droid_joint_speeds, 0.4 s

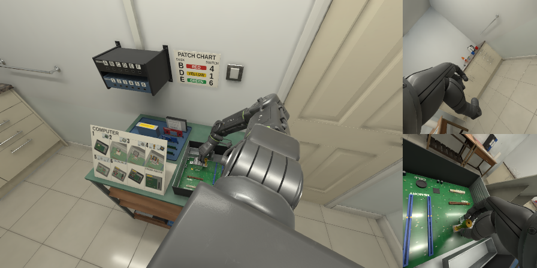R joints 4 79 -53 71 -31 47 61, 303 -494 84, 0 0 -100, 44 90 0, 22, tips 13 22 105, 20 56 106, 5 56 106, -8 34 56, -18 33 50. L joints 13 53 -8 126 29 -64 26, 530 300 378, 41 8 -91, -90 15 -40, 28, tips 13 -11 91, 13 -67 92, 5 -36 62, -8 -34 55, -18 -33 50. Torso joints 921. Base. Head -60 46. Camera 92 -71 773, 35 -61 -72, -87 -50 0

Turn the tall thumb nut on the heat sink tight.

[-0.03, 0.02, 0.00, 0.05, 0.04, -0.07, 0.02, 1.00, 0.000, 0.016, 0.000, -0.001, -0.023, 0.000, 0.000, -0.021, 0.000, 0.000, 0.000, 0.000, 0.000, 0.000, 0.000, 0.00, 0.00, 0.00, 0.00, 0.00, 0.00, 0.00, 0.65, 0.000, 0.000, 0.000, 0.000, 0.000, 0.000, 0.000, 0.000, 0.000, 0.000, 0.000, 0.000, 0.000, 0.000, 0.000, 0.000, 0.000, 0.000, 0.000, 0.00, 0.00]
